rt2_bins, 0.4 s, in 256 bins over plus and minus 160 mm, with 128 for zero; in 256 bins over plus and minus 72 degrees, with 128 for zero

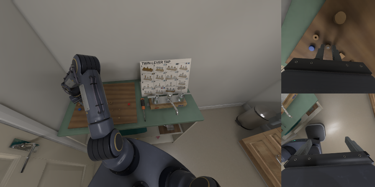R 331 -349 1287, 0 0 -100, 0 -100 0, 110. L 245 633 893, 0 0 -100, 92 -39 0, 24. Base. Head 25 52. Camera 40 33 1582, 56 26 -78, 43 -90 0

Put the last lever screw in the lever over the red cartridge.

0 128 128 128 128 128 128 0 128 128 128 128 128 128 254 128 128 128 128 128
